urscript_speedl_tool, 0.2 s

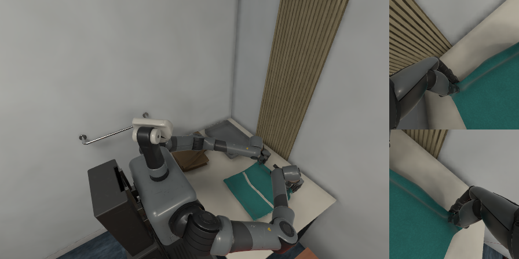R 474 985 597, -14 99 -8, 87 16 48, 0, tips 17 35 124, 24 52 125, 6 52 124, -13 48 121. L 372 986 790, -14 99 -8, -87 -16 -47, 0, tips 15 -37 125, 24 -51 125, 6 -54 126, -13 -48 121. Base. Camera 1034, -5 64 76, 100 8 0

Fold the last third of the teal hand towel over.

speedl(in_tool([0.001, -0.042, -0.043, 0.04, 0.00, 0.00]), a=5) # right
rq_move(255) # right
set_thumb([0.000, 0.000, 0.000]) # right
set_index([0.000, 0.000, 0.000]) # right
set_middle([0.000, 0.000, 0.000]) # right
set_ring([0.000, 0.000, 0.000]) # right
speedl(in_tool([-0.003, 0.043, -0.047, -0.04, 0.00, 0.00]), a=5) # left
rq_move(255) # left
set_thumb([0.000, 0.000, 0.000]) # left
set_index([0.000, 0.000, 0.000]) # left
set_middle([0.000, 0.000, 0.000]) # left
set_ring([0.000, 0.000, 0.000]) # left
set_base([0.000, 0.000, 0.00])
